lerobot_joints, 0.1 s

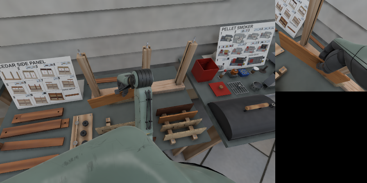R joints -67 18 126 20 -109 -6, 188 489 867, -14 2 -99, 4 100 1, 3, tips 20 45 149, 27 68 150, 6 66 149, -17 64 145. Torso joints 499. Base. Head 63 54. Camera 63 66 1470, 27 53 -81, 89 -45 0
{"j1.pos": -66.9, "j2.pos": 17.7, "j3.pos": 126.1, "j4.pos": 19.8, "j5.pos": -108.6, "j6.pos": -5.6, "grip.pos": 3, "thumb_x.pos": 20.2, "thumb_y.pos": 44.6, "thumb_z.pos": 148.6, "index_x.pos": 27.4, "index_y.pos": 68.2, "index_z.pos": 149.8, "middle_x.pos": 5.7, "middle_y.pos": 65.9, "middle_z.pos": 149.4, "ring_x.pos": -16.6, "ring_y.pos": 63.7, "ring_z.pos": 145.2, "t1.pos": 498.6, "forward.pos": 0.0, "left.pos": 0.0, "turn_left.pos": 0.0, "pan.pos": 63.0, "tilt.pos": 53.8}

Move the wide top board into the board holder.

{"j1.pos": -66.1, "j2.pos": 9.6, "j3.pos": 134.1, "j4.pos": 17.0, "j5.pos": -108.1, "j6.pos": -2.6, "grip.pos": 0, "thumb_x.pos": 20.0, "thumb_y.pos": 54.7, "thumb_z.pos": 145.6, "index_x.pos": 27.1, "index_y.pos": 63.4, "index_z.pos": 148.0, "middle_x.pos": 5.9, "middle_y.pos": 62.4, "middle_z.pos": 147.9, "ring_x.pos": -16.5, "ring_y.pos": 62.8, "ring_z.pos": 144.9, "t1.pos": 498.6, "forward.pos": 0.0, "left.pos": 0.0, "turn_left.pos": 0.0, "pan.pos": 62.9, "tilt.pos": 53.8}
